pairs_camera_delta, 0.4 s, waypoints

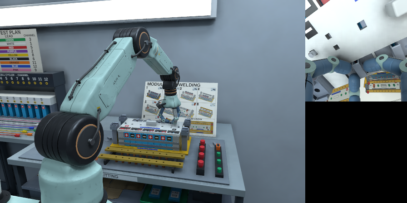R 99 109 1119, 8 96 27, -27 -24 93, 17, tips 0 -17 131, 19 10 132, -12 4 130. Base. Camera 526, -3 -96 -28

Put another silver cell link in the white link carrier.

position x=+0 y=-4 z=-1 grip=+6 thumb thumb_x=+0 thumb_y=-3 thumb_z=+1 index index_x=-1 index_y=+0 index_z=+0 middle middle_x=-5 middle_y=+5 middle_z=+1
